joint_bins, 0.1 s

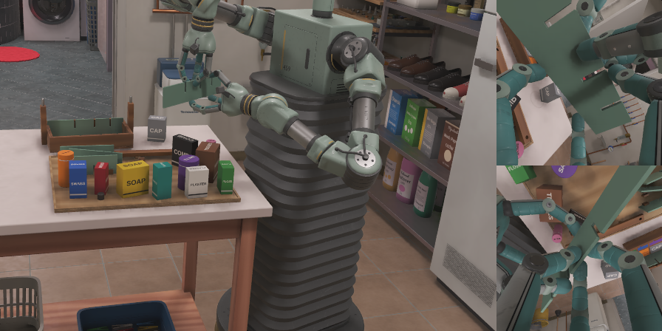R joints 108 9 -87 90 -120 126 -72, 469 1 1170, 4 -10 -99, 34 -93 11, 10, tips 0 -6 146, 13 10 148, -13 9 147. L joints 36 43 -47 132 -121 27 -11, 431 -6 1134, 34 -94 0, 0 0 100, 79, tips 0 45 147, 42 -26 147, -41 -26 147. Torso joints 434. Base. Camera 1405 1550 1648, -55 -75 -37, -82 57 8

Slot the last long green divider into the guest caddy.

128 128 128 128 128 128 128 0 128 128 128 128 128 128 128 128 128 128 130 128 129 130 127 128 148 128 130 128 129 128 128 127 128 128 128 128 128 128
